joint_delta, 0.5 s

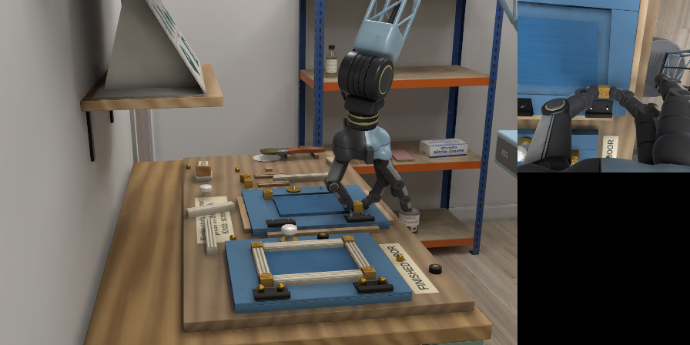R joints 16 27 37 128 -42 43 -133, 531 74 64, -1 -21 -98, -99 -11 3, 14, tips 0 -20 176, 30 95 176, 0 18 178, -30 96 176. Torso joints 529. Base. Camera 743 1292 507, 0 -95 -30, -100 1 -1

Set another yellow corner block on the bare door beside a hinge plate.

R497506497494496501502486t500510496i500501500m500485494r500500500 B500500500
